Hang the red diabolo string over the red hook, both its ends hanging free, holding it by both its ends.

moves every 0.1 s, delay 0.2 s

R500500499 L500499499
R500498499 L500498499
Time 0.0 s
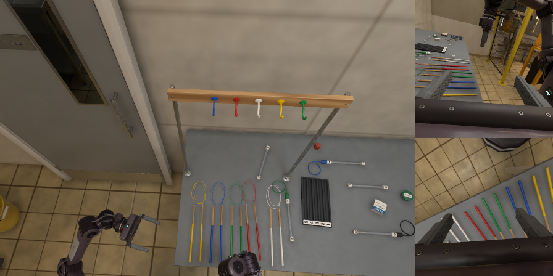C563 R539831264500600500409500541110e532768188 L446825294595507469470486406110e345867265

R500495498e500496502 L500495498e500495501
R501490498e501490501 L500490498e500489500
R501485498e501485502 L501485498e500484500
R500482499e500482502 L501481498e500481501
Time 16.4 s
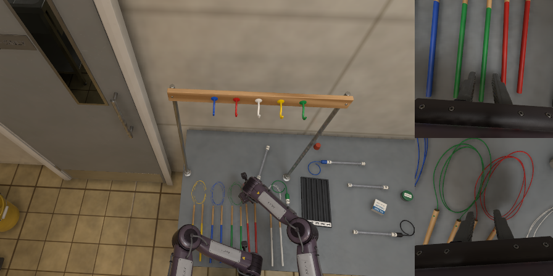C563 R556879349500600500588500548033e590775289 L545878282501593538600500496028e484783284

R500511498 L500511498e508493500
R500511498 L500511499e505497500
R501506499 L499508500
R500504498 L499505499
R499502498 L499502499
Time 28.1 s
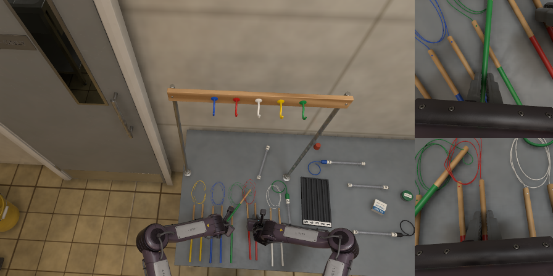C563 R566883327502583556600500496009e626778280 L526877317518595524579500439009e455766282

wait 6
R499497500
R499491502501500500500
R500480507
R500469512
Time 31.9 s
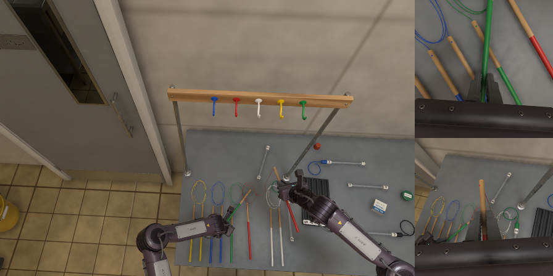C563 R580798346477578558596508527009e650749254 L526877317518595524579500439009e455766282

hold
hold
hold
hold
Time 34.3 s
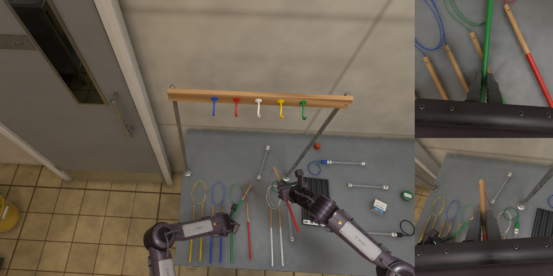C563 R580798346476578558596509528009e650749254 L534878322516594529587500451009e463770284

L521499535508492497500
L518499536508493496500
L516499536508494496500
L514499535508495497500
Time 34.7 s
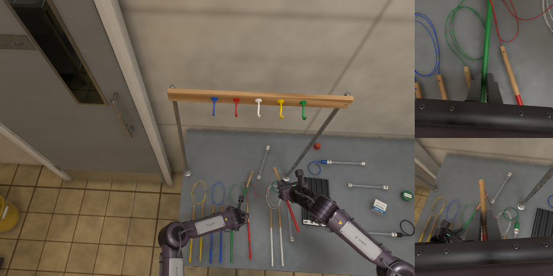C563 R580798346476578558596509528009e650749254 L544878338515590541593501464009e474775285

L513498533509496497500
L512499529507496498500
L507500515502496499500
L501502498497496500500
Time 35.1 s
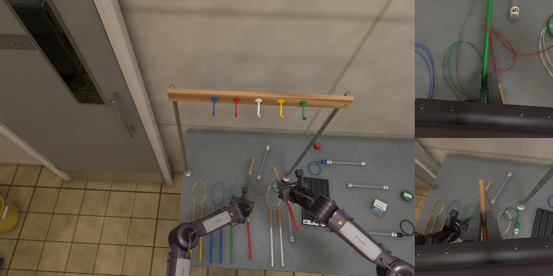C563 R580798346476578558596509528009e650749254 L551878353515584552596501471009e483780285

L495503484493496502500
L493503477491497502500e504497500
L494502479492498502500
L495502485494498502500
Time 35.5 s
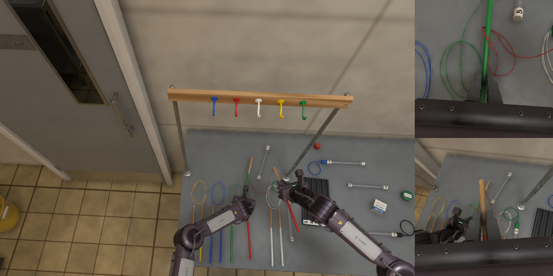C563 R580798346476578558596509528009e650749254 L550879348511589545597500477009e485780284

L498501492
L499499497499500500500
hold
hold
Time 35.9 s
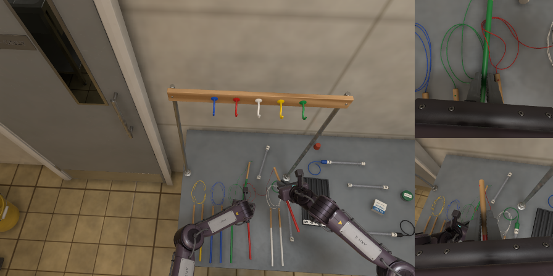C563 R580798346476578558596509528009e650749254 L549880344509591540598500478009e485780284

hold
hold
hold
hold
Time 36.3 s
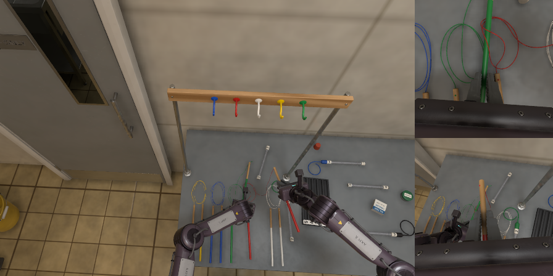C563 R580798346476578558596509528009e650749254 L549880344509591540598500478009e485780284

hold
L498499492500498500500
L496499484500496500500
L494499477500493500500
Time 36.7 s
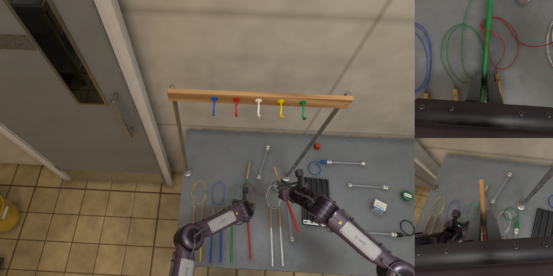C563 R580798346476578558596509528009e650749254 L549880343508591540598500479009e485780285

L493499472500492500500
L494500469500492500500
L494500471500492500500
L495502476499493500500
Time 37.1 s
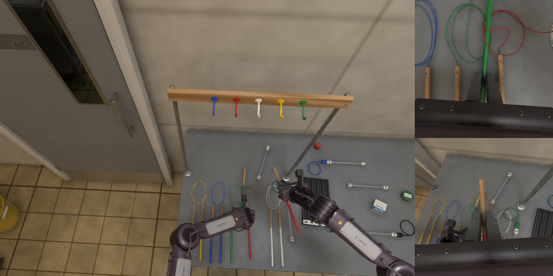C563 R580798346476578558596509528009e650749254 L547880332504591541600500490009e481780285

L496504483499496500500
L498505489
L498505493499499500500
hold
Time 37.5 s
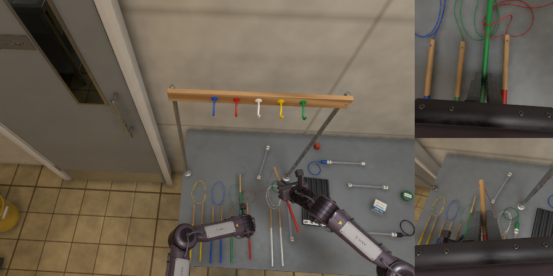C563 R580798346476578558596509528009e650749254 L546882324502592540600500497009e480782285

L499500499500500500500
hold
hold
hold
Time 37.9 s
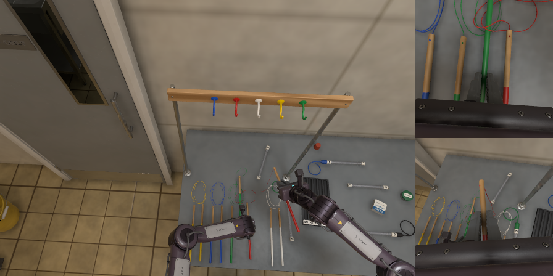C563 R580798346476578558596509528009e650749254 L545883324501592539600500497009e480782285

hold
L499499499500500500512
hold
hold
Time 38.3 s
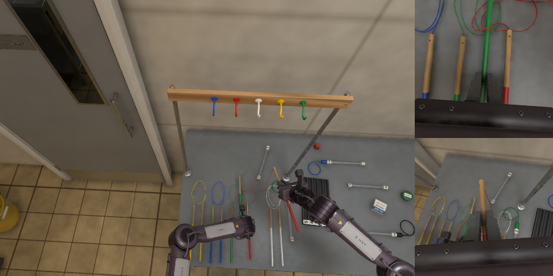C563 R580798346476578558596509528009e650749254 L545883324501592539600500497009e480782285

hold
hold
hold
hold
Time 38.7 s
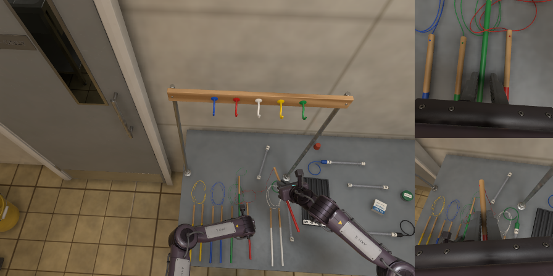C563 R580798346476578558596509528009e650749254 L545883324501592539600500497021e480782285

hold
hold
hold
L499498499
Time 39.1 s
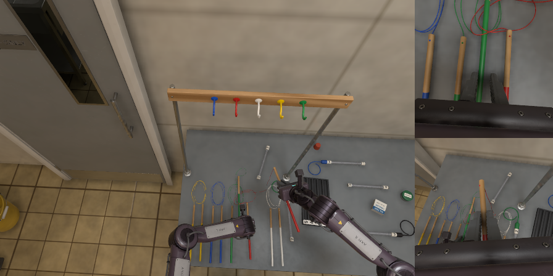C563 R580798346476578558596509528009e650749254 L545883324501592539600500497021e480782285

L500490500501500500500
L500480502503500500500
L500478517505500500500
L500483535506500500500
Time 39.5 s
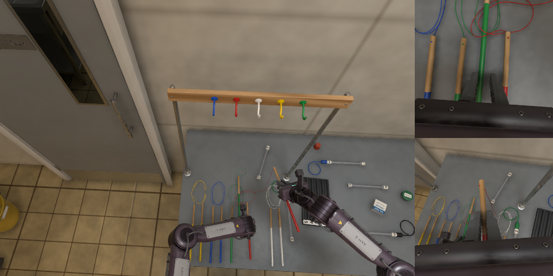C563 R580798346476578558596509528009e650749254 L546878324501591541600500497021e479780285

L501488546506500500500
L501494549507500499500
L501498549507500499500
L500501549508500500500
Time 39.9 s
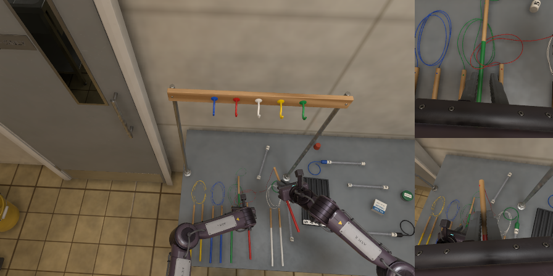C563 R580798346476578558596509528009e650749254 L546873343501587549600500497021e483778285

L501504540507501500500
L500508528506501499500
L499507515504500499500
L499502505
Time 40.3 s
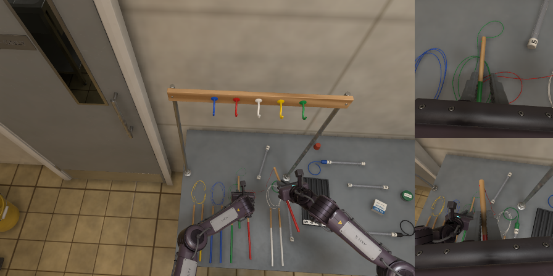C563 R580798346476578558596509528009e650749254 L547876361502582557600500497021e490783283

L499500499501500500500
hold
hold
hold
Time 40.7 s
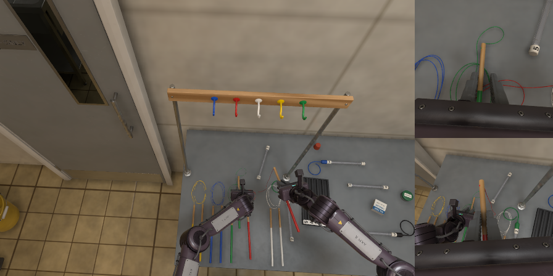C563 R580798346476578558596509528009e650749254 L547876363501581559600500497021e491784283

hold
L499499498
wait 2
L498501502
L497502506499500500500
L497504507
L497505506499500500500
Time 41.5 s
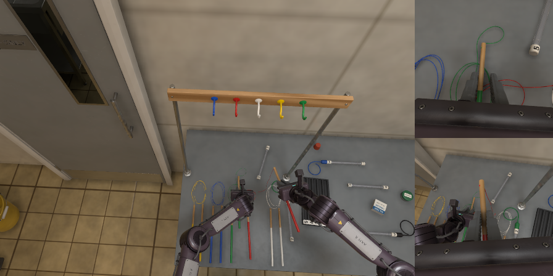C563 R580798346476578558596509528009e650749254 L546877363502581559600500497021e492785283

L498507502
L498507500
L498505499
L499503498
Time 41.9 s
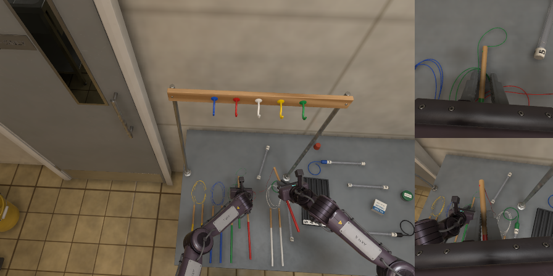C563 R580798346476578558596509528009e650749254 L546880366501582557600500497021e495788281

L499501498
hold
hold
hold
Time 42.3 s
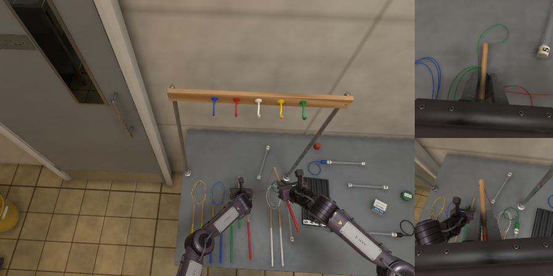C563 R580798346476578558596509528009e650749254 L546882366501582557600500497021e495789281

hold
L498498498
hold
L498498499
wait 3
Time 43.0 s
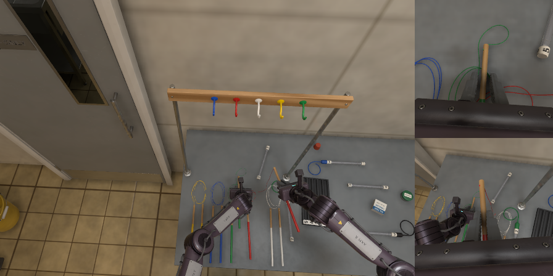C563 R580798346476578558596509528009e650749254 L546882366501582557600500497021e495788281

L499499498500500500479
hold
hold
hold
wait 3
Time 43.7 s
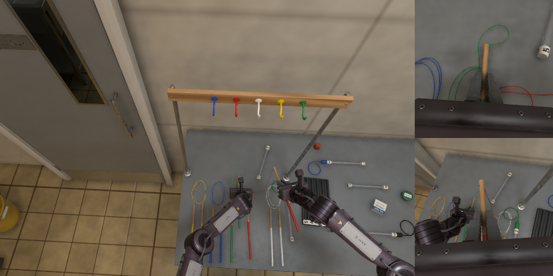C563 R580798346476578558596509528009e650749254 L546882366501582557600500497009e495788281

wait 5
L499496499501500499500
L499492501503500499500
L499486504506500500500
L499479506509500500500
L500473508512500499500
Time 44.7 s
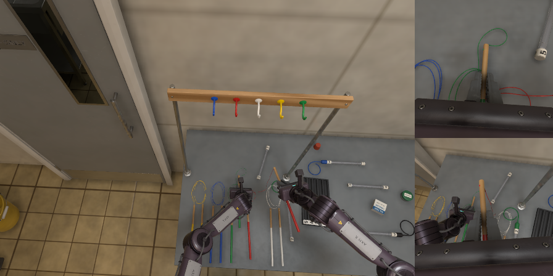C563 R580798346476578558596509528009e650749254 L546879367502579561600500497009e493787282

L500472509514500499500
L501472510514500499500
L501472510514500500500
L501472509515500500500
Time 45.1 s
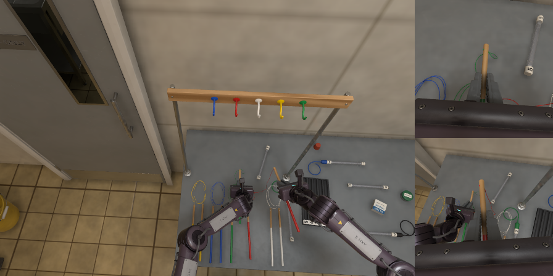C563 R580798346476578558596509528009e650749254 L546867372502566575600500497009e488781284

L501472508516500499500
L501472507516500499500
L501472506515500499500
L501473504515500499500
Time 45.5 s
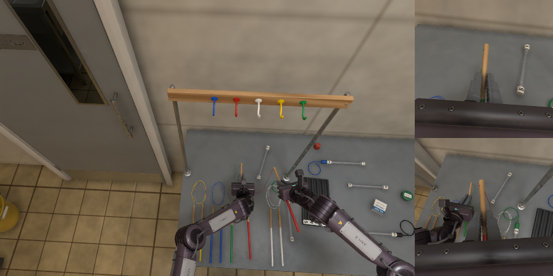C563 R580798346476578558596509528009e650749254 L547855376503547588600500497009e487777285

L500474501516500499500
L500474499516500499500
L501475497516500500500
L501476495516500500500
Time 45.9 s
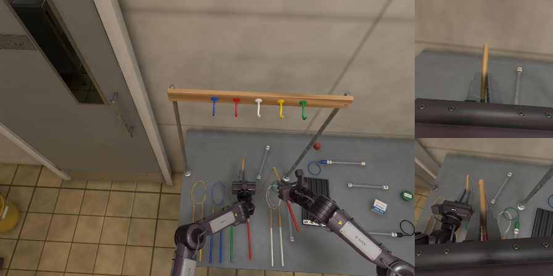C563 R580798346476578558596509528009e650749254 L548844377503525597600500497009e487774285

L501478492516500499500
L499479490516500499500
L499479489516500499500
L499482488514500499500
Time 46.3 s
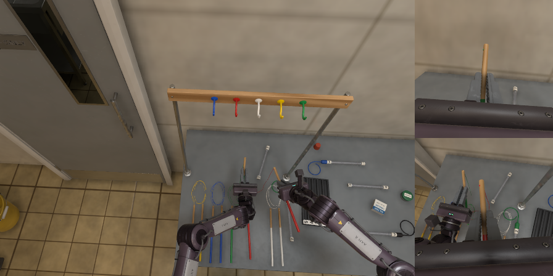C563 R580798346476578558596509528009e650749254 L548834374503501600600500497009e490772284

L499486489511500500500
L499489492508500500500
L499492494506499500500
L499495496504499500500
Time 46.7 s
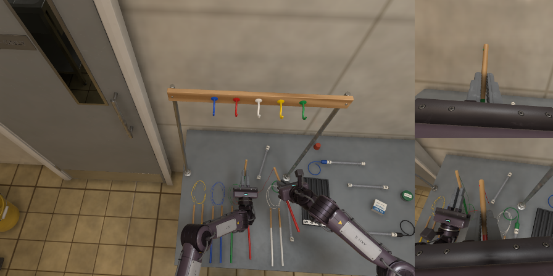C563 R580798346476578558596509528009e650749254 L548828370503484599600500497009e493770284

hold
hold
L499499498
hold
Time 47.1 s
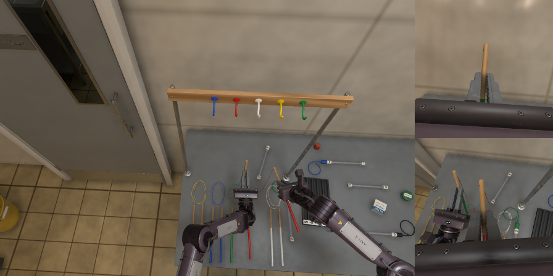C563 R580798346476578558596509528009e650749254 L548827370503481598600500497009e494771284

hold
hold
hold
hold
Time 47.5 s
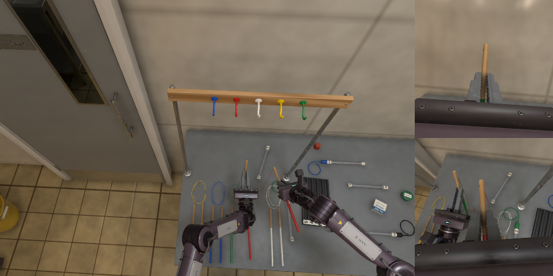C563 R580798346476578558596509528009e650749254 L548827370503481598600500497009e494771284

hold
hold
hold
hold
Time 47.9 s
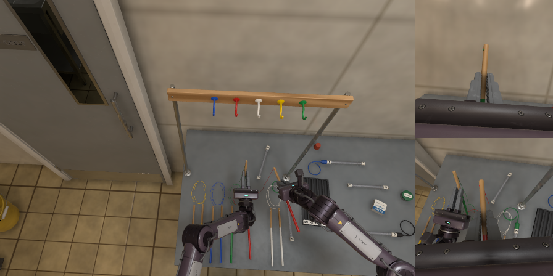C563 R580798346476578558596509528009e650749254 L548827370503481598600500497009e494771284

hold
hold
hold
L498499499
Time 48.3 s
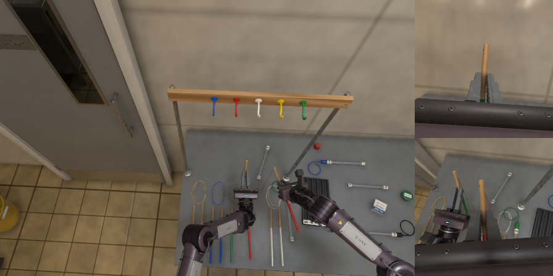C563 R580798346476578558596509528009e650749254 L548827370503481598600500497009e494771284

L496498497496501500500
L494497496492502501500
L491495494488502501500
L490495492485502502500
L490494492483503502500
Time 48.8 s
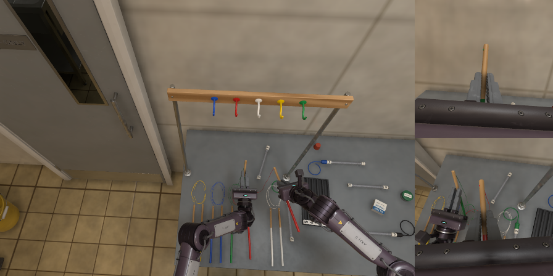C563 R580798346476578558596509528009e650749254 L546827368505492600600501495009e488765285

R499497499 L491494491483503502500
R501489498501499500500 L491495491483502502500
R504478496502498500500 L491495491484502501500
R506466494503497500500 L490495491484503501500
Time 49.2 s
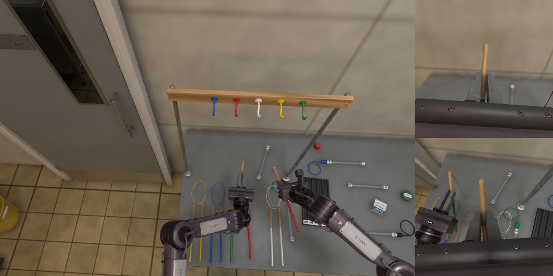C563 R580796346476578558595508529009e650749254 L542825365509518598600502491009e473759285

R507458492503496500500 L490494490483503502500
R508455492503495500500e503491489 L490494490483503502500
R508455493504495500500e501490490 L490495490483503502500
R507455493504496500500e500491493 L490495490483503502500
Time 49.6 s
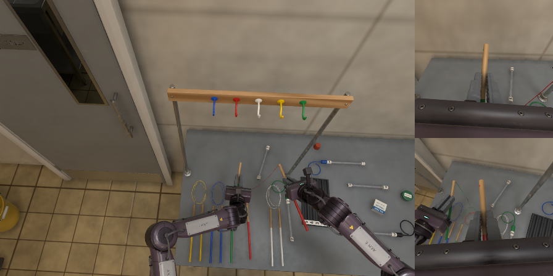C563 R584779343472575560594507535009e652746249 L539823361512542590599502486009e461756282

R506454493504496501500e499490494 L490494490484502502500
R505454493504496501500 L492495491487502502500
R504455493504496501500 L493496493491501501500
R502454493505496501500 L496498496495500500500
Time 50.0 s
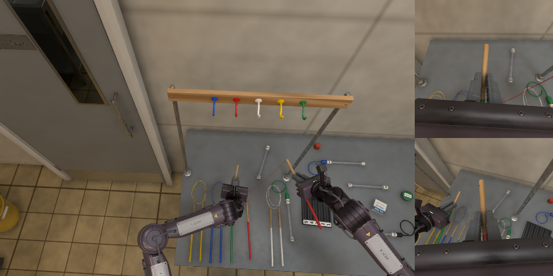C563 R587760341467571563591506541009e652742245 L535821357514562577598501482009e456753281

R500453493505496501500e494484495 L498499498498500500500
R499453493506497501500e493481493
R499453493506497502500e493484495
R498453493506497502500e492486498
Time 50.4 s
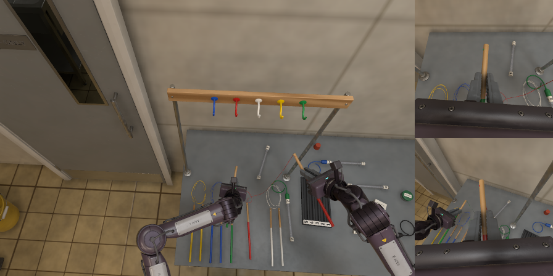C563 R588739338462565566588505546009e650736242 L534820356514566574598500481009e456753280

R497453493507497502500e491486499
R495453493507497502500e491486499
R495453493507498503500
R495453493507498503500
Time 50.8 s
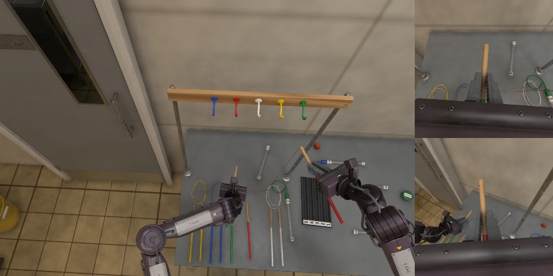C563 R588719336457557570586503551009e647729241 L534820356514566574598500481009e456753280

R495454493507498502500
R495461494506498502500
R496469495505498502500
R497477496
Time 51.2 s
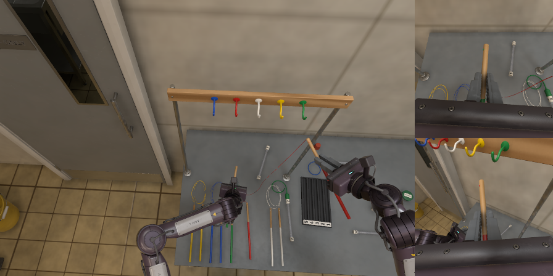C563 R586700333452548573584501554009e642723240 L534820356514566574598500481009e456753280

R498484497502499501500
R498491498
R498497498501500500500
hold
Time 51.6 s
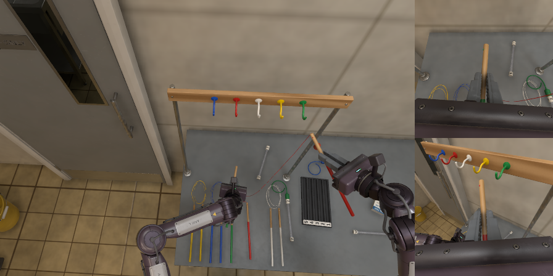C563 R586693333450545574583501555009e640720240 L534820356514566574598500481009e456753280

hold
hold
hold
R498499499
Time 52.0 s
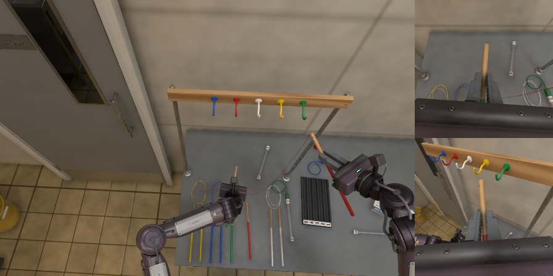C563 R585693333450545574583501555009e640720240 L534820356514566574598500481009e456753280

R497499499
hold
hold
hold
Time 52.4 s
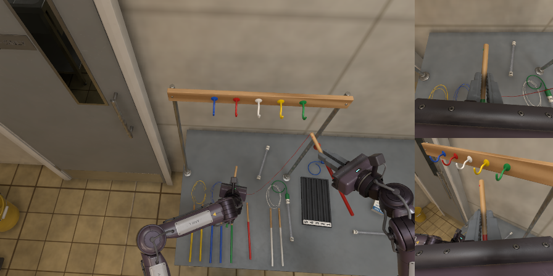C563 R585693333450545574583501555009e640720240 L534820356514566574598500481009e456753280

R499499498
hold
hold
hold
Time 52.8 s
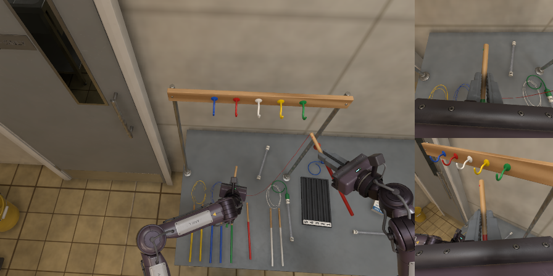C563 R585693333450545574583501555009e640720240 L534820356514566574598500481009e456753280

hold
hold
hold
hold
